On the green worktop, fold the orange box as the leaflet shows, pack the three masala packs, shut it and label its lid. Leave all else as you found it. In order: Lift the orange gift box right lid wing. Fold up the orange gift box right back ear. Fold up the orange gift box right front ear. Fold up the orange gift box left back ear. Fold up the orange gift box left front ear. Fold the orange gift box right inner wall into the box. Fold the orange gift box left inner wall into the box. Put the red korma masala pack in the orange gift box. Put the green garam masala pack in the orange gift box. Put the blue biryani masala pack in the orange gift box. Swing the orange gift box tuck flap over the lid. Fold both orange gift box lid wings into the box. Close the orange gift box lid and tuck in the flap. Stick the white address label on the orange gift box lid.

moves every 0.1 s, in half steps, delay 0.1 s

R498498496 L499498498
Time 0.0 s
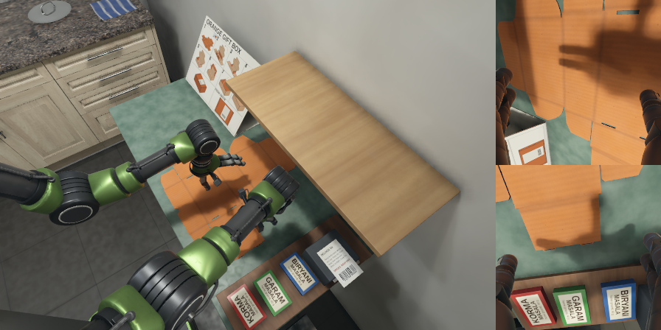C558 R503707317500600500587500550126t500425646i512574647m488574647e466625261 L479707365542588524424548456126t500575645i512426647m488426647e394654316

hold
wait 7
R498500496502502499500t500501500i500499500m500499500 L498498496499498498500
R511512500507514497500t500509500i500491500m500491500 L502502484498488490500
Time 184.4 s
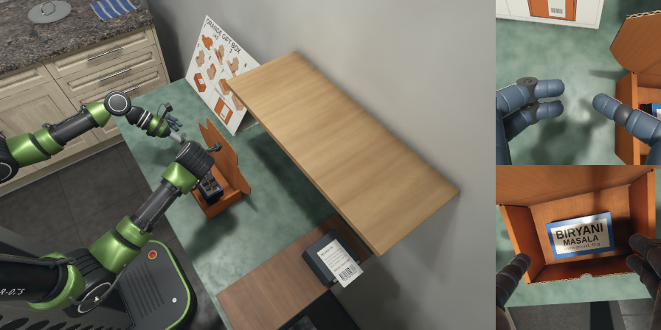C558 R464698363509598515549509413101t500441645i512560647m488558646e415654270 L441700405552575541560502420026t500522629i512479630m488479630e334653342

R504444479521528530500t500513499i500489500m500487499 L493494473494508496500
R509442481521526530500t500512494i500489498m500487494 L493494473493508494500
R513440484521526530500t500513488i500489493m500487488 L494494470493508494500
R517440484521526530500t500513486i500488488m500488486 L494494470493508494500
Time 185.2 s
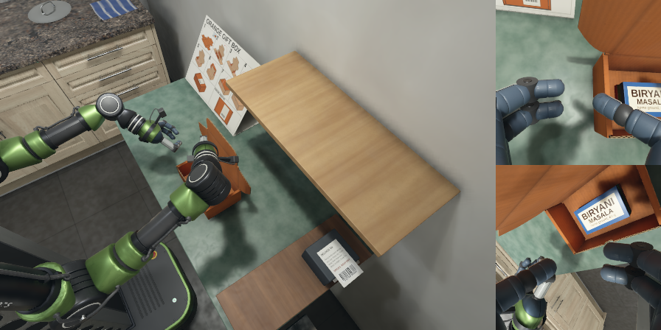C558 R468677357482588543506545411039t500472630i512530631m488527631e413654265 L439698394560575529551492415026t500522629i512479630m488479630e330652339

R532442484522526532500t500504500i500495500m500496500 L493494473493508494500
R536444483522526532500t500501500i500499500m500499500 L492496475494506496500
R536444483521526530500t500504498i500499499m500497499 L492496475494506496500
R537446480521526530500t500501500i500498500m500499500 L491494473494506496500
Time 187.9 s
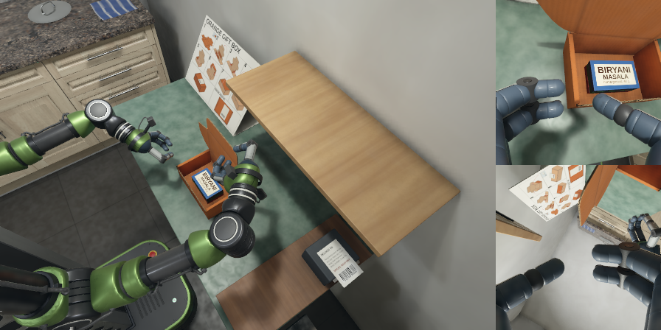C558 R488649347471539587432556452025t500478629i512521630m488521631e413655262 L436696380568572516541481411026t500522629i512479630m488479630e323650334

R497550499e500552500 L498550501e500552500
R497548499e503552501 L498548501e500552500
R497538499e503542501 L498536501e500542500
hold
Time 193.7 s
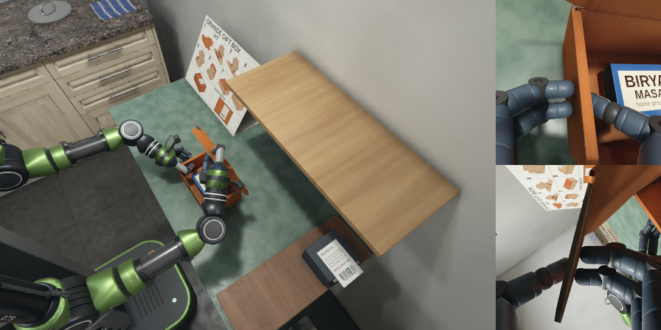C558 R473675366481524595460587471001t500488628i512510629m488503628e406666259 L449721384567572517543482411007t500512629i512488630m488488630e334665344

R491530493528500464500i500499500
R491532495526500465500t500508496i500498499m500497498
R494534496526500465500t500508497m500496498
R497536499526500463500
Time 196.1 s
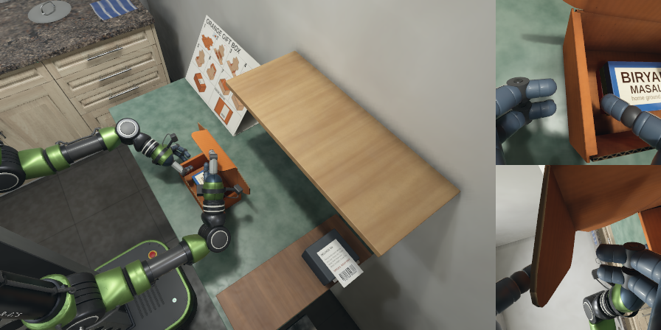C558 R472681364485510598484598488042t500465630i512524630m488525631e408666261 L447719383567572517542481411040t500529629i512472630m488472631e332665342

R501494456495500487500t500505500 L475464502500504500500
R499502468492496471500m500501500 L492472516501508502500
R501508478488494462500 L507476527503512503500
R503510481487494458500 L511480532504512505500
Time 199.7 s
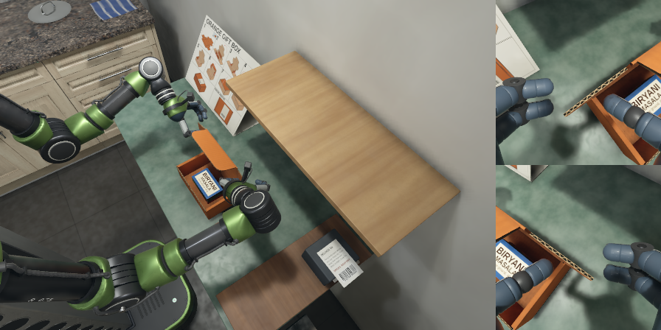C558 R499690349517574565597499475046t500468630i512530630m488531630e430663271 L462690402567574495492501400046t500532629i512469630m488469631e361664366

R478512529497502503500 L525514468497500503500
L510506483
hold
hold
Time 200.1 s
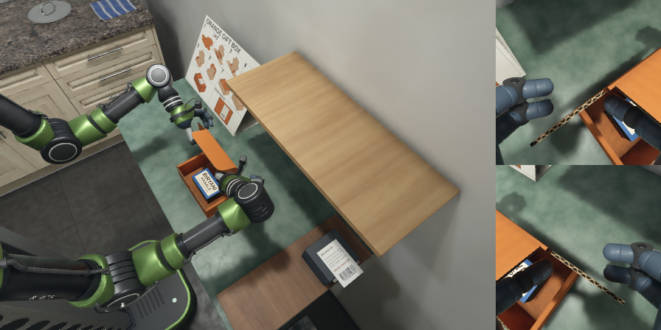C558 R496692354516575564597501475046t500468630i512530630m488531630e429663272 L466693397566575494492499400046t500532629i512469630m488469631e363663365

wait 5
R499500498
hold
hold
hold
R502498495t500504499i500496500m500496500 L495498504t500496500i500504500m500504500
R505498491t500505499m500495500 L492498508t500495500m500505500
R504498490t500505500i500495500m500495500 L492498508i500505500m500505500
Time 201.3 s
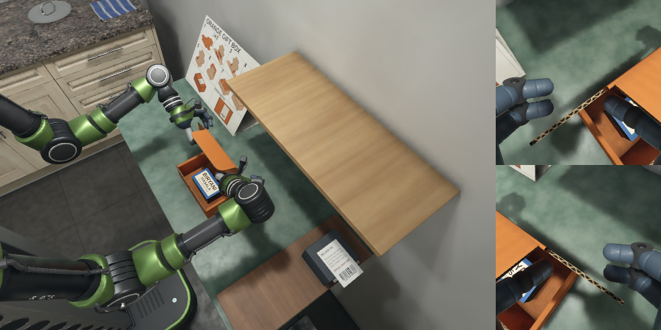C558 R496693354516575564597501474045t500468630i512530630m488530630e429663272 L466693397566575494492499400044t500532629i512470630m488470631e363664365

R501498493t500505500i500495500m500495500 L493498505t500495500i500504500m500505500
R500498496t500504500m500495500 L495498504t500495500i500504500m500505500
R500498496t500505500i500496500m500495500 Lt500495500i500504500m500505500
R502498495t500505500i500496500m500495500 L497498503t500495500i500504500m500505500
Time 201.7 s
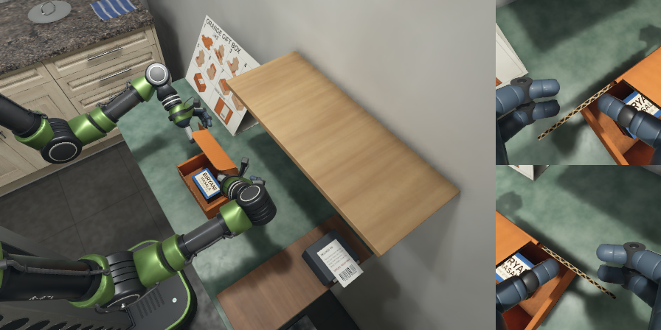C558 R497693353516575564597501474032t500475629i512524630m488524630e429663272 L465693398566575494492499400032t500525629i512475630m488476631e363663365

Rt500504500i500496500m500495500 L497498503t500495500i500504500m500505500
R502498495t500505500i500496500m500495500 L494498502t500498500i500504500m500505500
R500500494t500505500i500496500m500495500 L492500501t500501500i500504501m500505500
R495500487i500496500m500495500 L485502500t500502500i500504501m500499500
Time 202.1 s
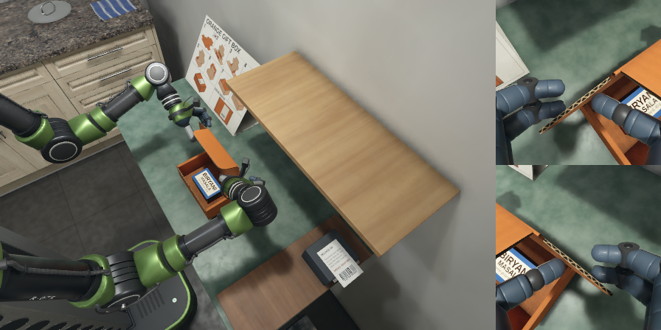C558 R498692352516575564597501475022t500480629i512520630m488518630e430663272 L465693399566575494492499400023t500520629i512480630m488482631e363663366

R490502481498500501500t500499500i500496500m500501500 L477502497501500502500i500504500m500498500
R488504477i500496501m500502500 L474504496i500505500m500498500
R486504478498500501500i500496501 L474504494502500504500i500505500
R488504481498500501500i500495500 L478504494i500505500
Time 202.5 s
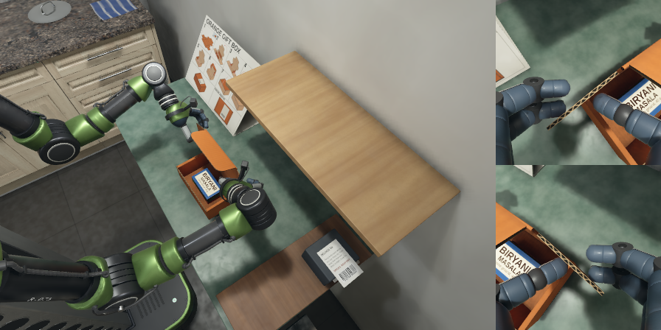C558 R497693350516576563597501475018t500481629i512515630m488517631e428663271 L461693399565575494492499400022t500522629i512485631m488481631e361664364

R489504483496500502500i500495500 L481504495i500505500
R492504486i500495500 L484504498499500503500i500505500
R493504490496502500500i500495500 L487504499499498503500i500505500
R491502493497514499500i500495500 L489502494499486503500i500505500
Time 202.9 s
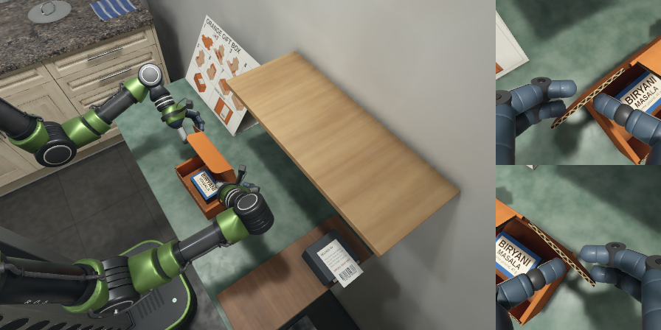C558 R495694347515577562597501475017t500480629i512510631m488518631e426664269 L458694398564576494492500400019t500522629i512490631m488481631e359664363

R486500497497530499500t500503499i500499499m500498499 L491502489501472502500t500497499i500501499m500503499
R480500498500540500500t500508496i500496497m500493497 L492500482501460502500t500491496i500504497m500507497
R476498499500544500500t500513492i500493494m500490495 L491498480502456499500t500487493i500507495m500511495
R478498499502544499500t500512493i500492495m500490495 L493496479502456499500t500488493i500507495m500511495
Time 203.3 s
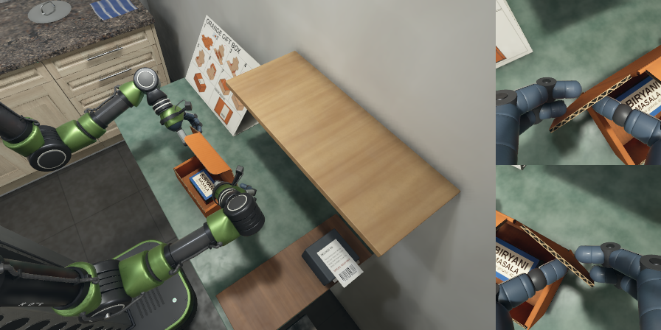C558 R494695346524578558592501461011t500483628i512506630m488517630e420665267 L457695397563578503506499400014t500520628i512494630m488482631e354665359

R479496502501546497500t500509495i500493496m500490496 L496498480502458499500t500490495i500507496m500512495
R482498503500546500500t500507497 L499498481500458500500t500492497i500506497m500511495
R481498506500546500500i500493497 L499498481499456498500t500493498i500507497
R480498509500544500500 L500498480499456498500t500493498i500508497m500508497
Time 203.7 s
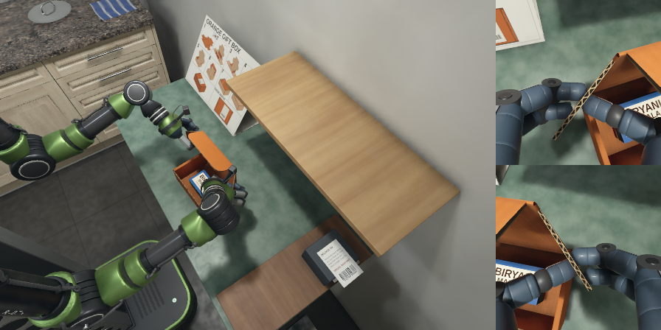C558 R490695346539578549578500437001t500489625i512502627m488511628e410666262 L456695394560578520531500405001t500512625i512499627m488489629e347666352

R479498511501544497500t500508497i500492496m500493498 L501498478502456499500i500508496
R479498513501544497500 L503498475502458499500t500492497i500509495m500507497
R478498516501542497500i500491495 L506498474502460499500i500511494
R475502517505534496500t500508497i500489494m500494498 L507502471502466495500i500512493m500506498
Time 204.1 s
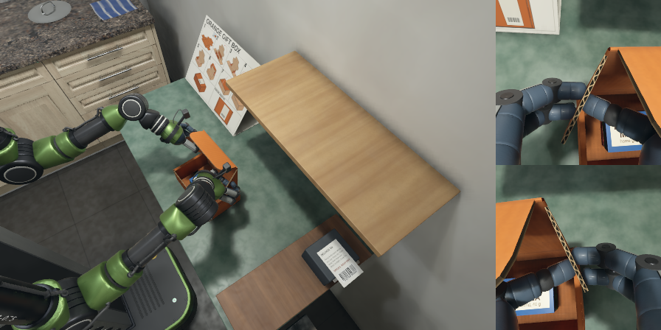C558 R487694347551578536558500419000t500490626i512502628m488509628e404666257 L456695391552578535556500417000t500511626i512499628m488492628e341666349

R472508516507524491500t500508496i500488493 L506506469503472492500i500512492
R467516505513512484500i500487492 L498512468508482488500i500513491
R466526492517504478500 L489520468512490482500t500492496i500514490
R465532484519500473500i500485490m500498499 L483528470517496478500i500515490m500502499
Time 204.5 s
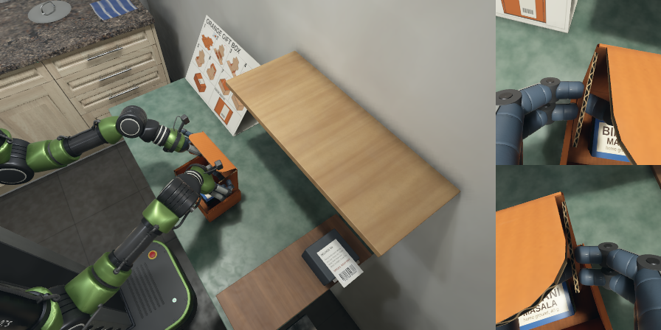C558 R484695350561574530543501410000t500490627i512504630m488506628e401665253 L457695387548575546570499429000t500511627i512497629m488494628e336666349

R466538482519498473500 L478532474520500474500
R470542485519498473500 L480536478520502474500
R473544487519498473500i500484489m500499500 L481542482520502474500
R476544490517498473500 L485544485518502475500
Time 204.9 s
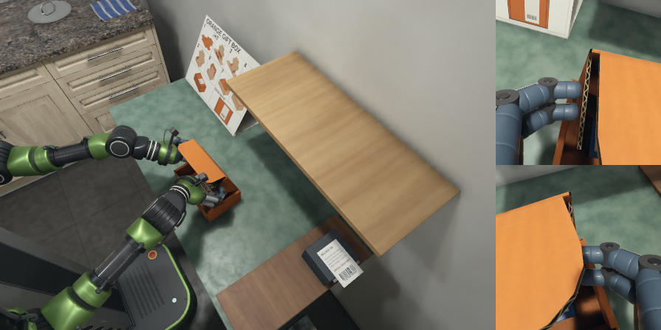C558 R479699347572558537543505410000t500490627i512506630m488506628e394663242 L453698383557561555571496430000t500510627i512495630m488494628e325664347

R482544493517498473500 L487544486519502477500t500494497i500518488
R489536494511498480500 L490534491513502484500i500519487m500502500
Rm500500501 L496524495
Ri500481488
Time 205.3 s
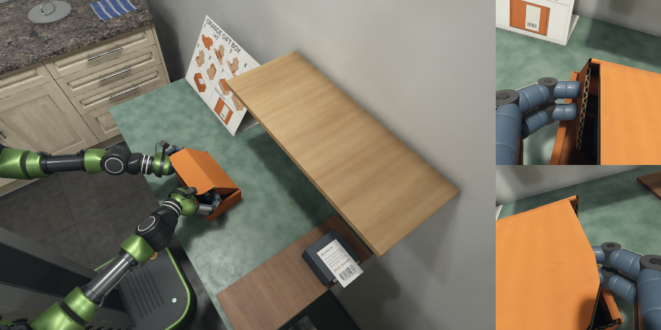C558 R475705345580542543543509410000t500490627i512506630m488505628e391662236 L450704381566546560570493429000t500510627i512495630m488494629e318662348

L504508500501500502500
L504508500i500519486
R500504504497498499500
hold
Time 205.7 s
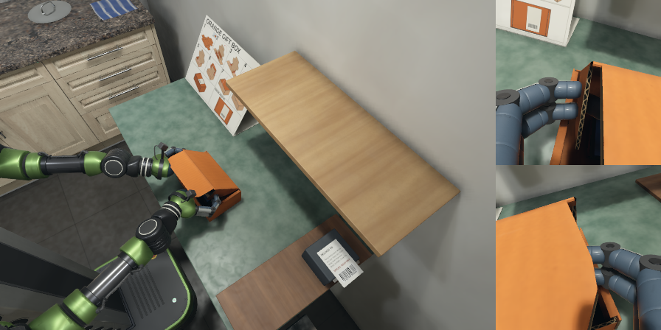C558 R475706344581541543543509410000t500490627i512506629m488506629e391661236 L450704381566544561570492429000t500510627i512496630m488494629e318662348

Rt500508495i500482487
Lt500495497i500514490m500501499
Lt500498499i500509495
Lt500501500i500501500m500499500
Lt500502500i500499500m500498500
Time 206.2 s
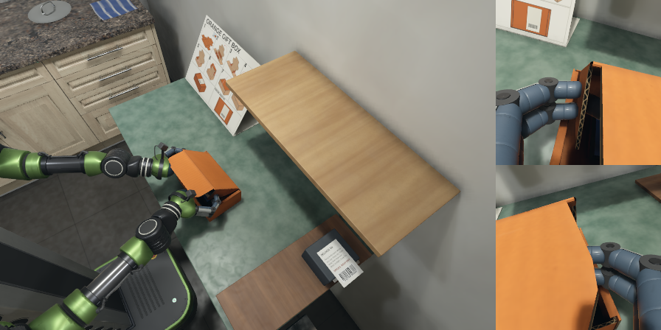C558 R475706344581540543543508410000t500490627i512506629m488506629e391661236 L450704381566544561570492429000t500510627i512496630m488494629e318662348

Ri500481486 Lt500503500i500497500m500497500
Lt500504500i500497499m500496500
Lt500510501i500487499m500489501
Lt500508502i500487499m500488501
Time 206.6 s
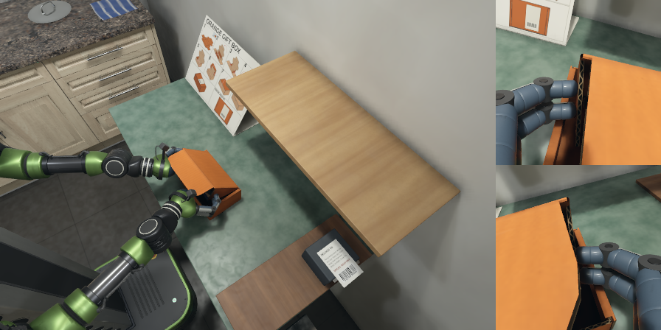C558 R476706344581541543543508410000t500490627i512505629m488506629e391661236 L450705381566544561570492429006t500514627i512491631m488491629e318662348

Li500486499m500487501
Li500491500m500491500
Li500498501
Li500502501m500498500
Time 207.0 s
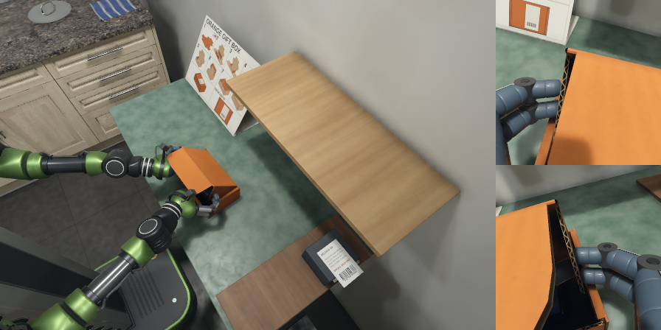C558 R475706345581541543544508410000t500490627i512503629m488507630e391661236 L450705380566544561570493429028t500521629i512476630m488476631e318662348

hold
Rt500507496 Li500503500m500502500
L497498499
L495498498m500503500
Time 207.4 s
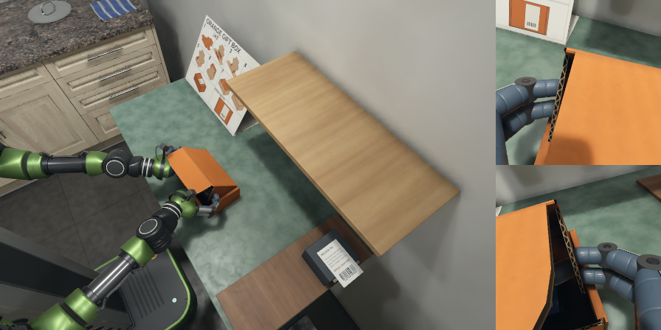C558 R475706345581541543544508410000t500490627i512503629m488507630e391661236 L451705381566545561570493429028t500522629i512478631m488475631e318662348

L492496497m500504500
L485492491m500504500
L477488486m500505500
L461484490m500504499
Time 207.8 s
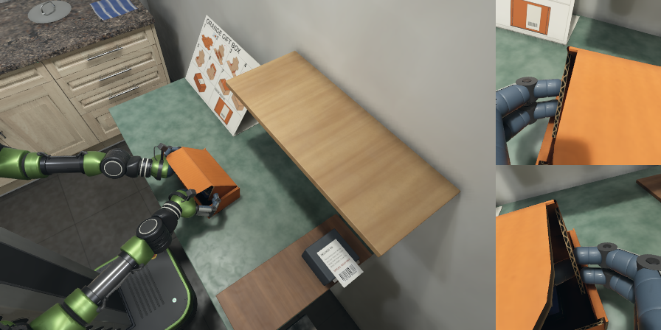C558 R475706345581541543544508410000t500490627i512503628m488507630e391661236 L449705380566545561570493429027t500522629i512478631m488476631e317662348

L446482501m500504499
Rt500507497i500483485 L437486520m500503498
L439492541m500500499
L445494556m500499500
